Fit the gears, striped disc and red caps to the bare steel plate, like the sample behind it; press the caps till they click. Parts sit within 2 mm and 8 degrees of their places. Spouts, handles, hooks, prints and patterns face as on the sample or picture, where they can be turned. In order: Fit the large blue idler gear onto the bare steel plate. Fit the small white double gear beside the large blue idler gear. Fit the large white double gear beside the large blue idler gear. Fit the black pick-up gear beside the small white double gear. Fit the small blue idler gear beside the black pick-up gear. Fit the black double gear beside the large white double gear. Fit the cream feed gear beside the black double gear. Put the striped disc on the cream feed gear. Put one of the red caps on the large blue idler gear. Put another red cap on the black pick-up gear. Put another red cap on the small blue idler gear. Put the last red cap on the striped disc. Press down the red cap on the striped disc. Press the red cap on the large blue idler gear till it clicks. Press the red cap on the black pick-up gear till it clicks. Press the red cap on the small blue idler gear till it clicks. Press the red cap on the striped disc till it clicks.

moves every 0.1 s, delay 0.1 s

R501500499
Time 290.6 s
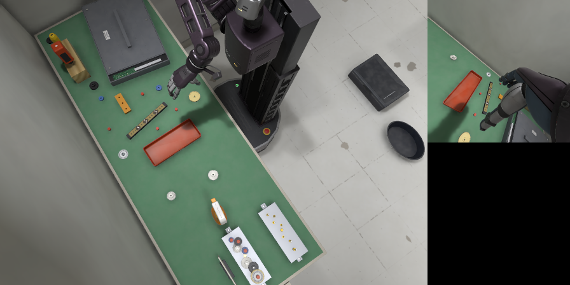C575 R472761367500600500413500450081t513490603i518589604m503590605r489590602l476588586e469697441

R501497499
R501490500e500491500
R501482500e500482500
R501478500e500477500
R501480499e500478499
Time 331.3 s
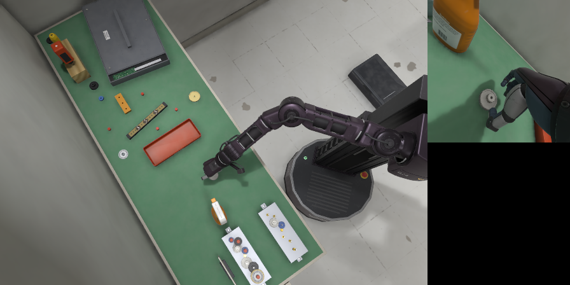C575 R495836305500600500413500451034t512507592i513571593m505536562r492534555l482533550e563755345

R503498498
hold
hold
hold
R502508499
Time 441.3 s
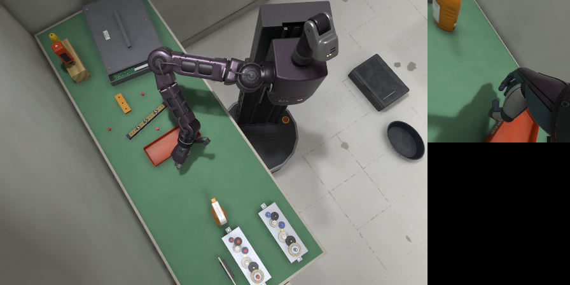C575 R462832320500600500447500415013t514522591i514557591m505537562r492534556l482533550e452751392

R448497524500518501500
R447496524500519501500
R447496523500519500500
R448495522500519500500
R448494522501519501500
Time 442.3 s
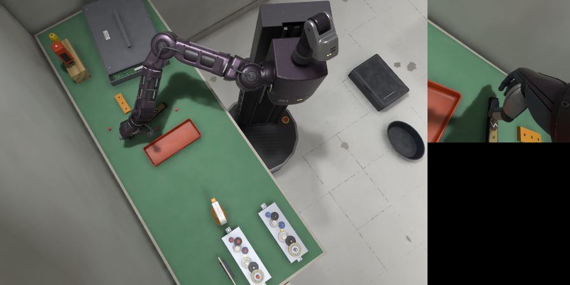C575 R406828345500600500405500467013t514522591i514557591m505537562r492534556l482533550e455745401

R449500522501519500500
R455506520501517500500
R462512516501514501500
R477515509500509501500
R490515503500504501500
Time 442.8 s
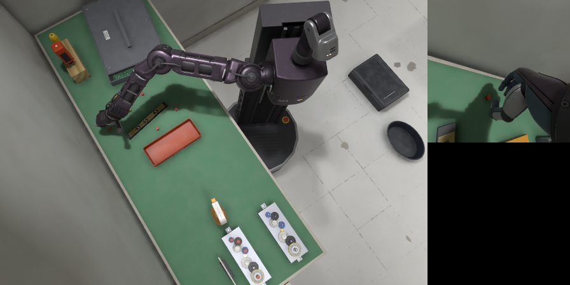C575 R381830356501600500400501498013t514522591i514557591m505537562r492534556l482533550e452750389

R498512501
R501508500
R502505499
R502503499
hold
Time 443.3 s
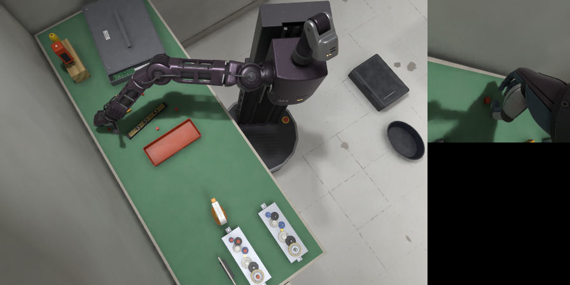C575 R377836357500600500400500502013t514522591i514557591m505537562r492534556l482533550e451754383

hold
hold
R503499499
R503501499
R503508499
R503515499
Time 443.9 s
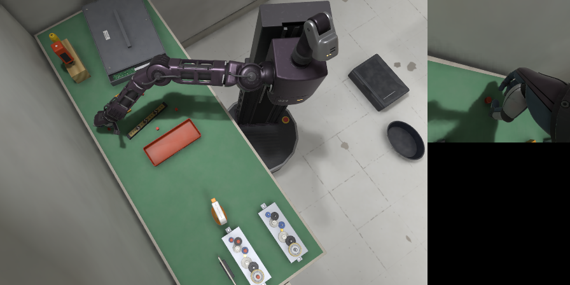C575 R378837357500600500400500502013t514522591i514557591m505537562r492534556l482533550e451754382

R503517499
R503515499
R503511500
R502507500
R502503500
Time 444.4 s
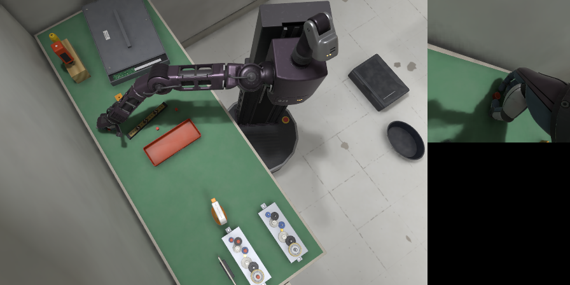C575 R378845357500600500400500501013t514522591i514557591m505537562r492534556l482533550e451758376

hold
R503500499
hold
Rt500501500
Rt500505500i500496501
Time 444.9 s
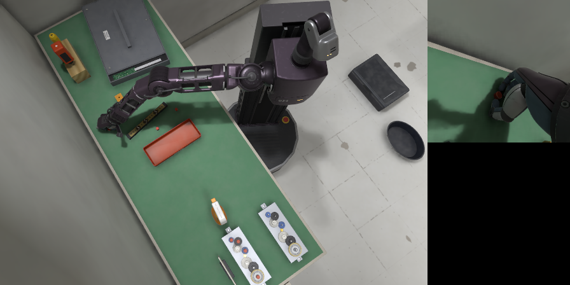C575 R378845357500600500400500502012t514522591i514557591m505537562r492534556l482533550e451759374

hold
Ri500495501
Ri500495500
Rt500501500i500495500
Rt500497500i501495500
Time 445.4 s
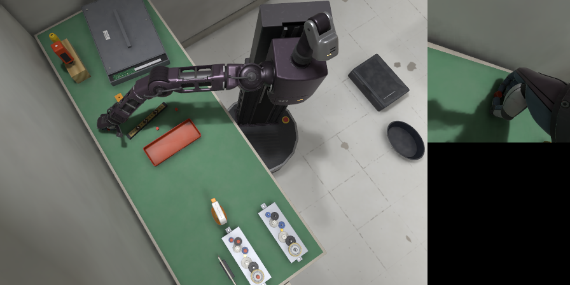C575 R378845357500600500400500502005t514527591i515552591m505537562r492534556l482533550e451759374

Rt500498500i500499500
Rt501502499i501498499m500500499r500500498l500500499
Rt501503498i500499499m500500497l500500498
Rt501504498i500498499r500500497
Rt500503499m500500497l500500498
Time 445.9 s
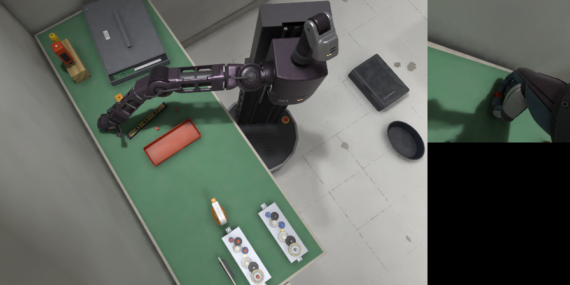C575 R378846357500600500400500502004t515526590i515550591m505537560r492534554l482533549e451759374

Rm500500497r500500498l500500498
Rr500500498
R503498500i500497500m500500498l500501498
R503492500r500501498
R503482500
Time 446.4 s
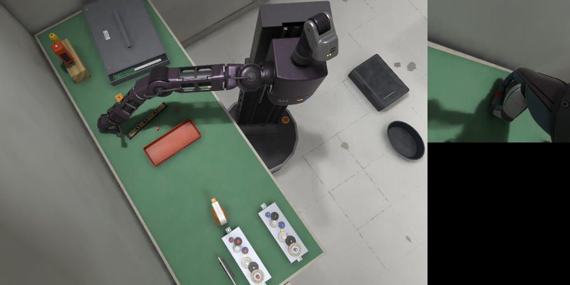C575 R378845357500600500400500501004t514527590i515549591m506537557r492533551l482534546e451759374

R503470500
R503460500
R502458500t501504499i501496498m500500499r499501500e503478520
R502461499
R502471498
